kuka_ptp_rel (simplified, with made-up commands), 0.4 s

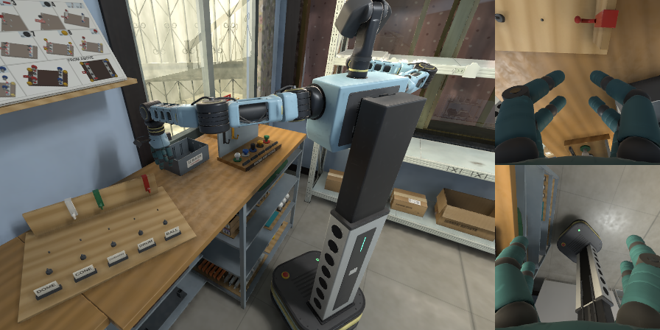R joints 122 84 -110 132 -80 96 1, 347 -300 271, 0 0 -100, -68 -73 0, 112, tips 19 -66 131, 19 66 131, -19 66 131, -19 -66 131. L joints 73 91 -82 68 -86 82 -13, 360 653 167, 0 -1 -100, 98 18 0, 29, tips 19 22 131, 19 -23 131, -19 -23 131, -19 23 131. Torso joints 824. Base. Camera -560 726 676, 77 -38 -52, -44 -90 0

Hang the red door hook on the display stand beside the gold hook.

L: PTP_REL {A1 -1.26, A2 -0.70, A3 -0.18, A4 -5.96, A5 1.51, A6 -0.68, A7 -6.45}
L: GRIP(29.0)
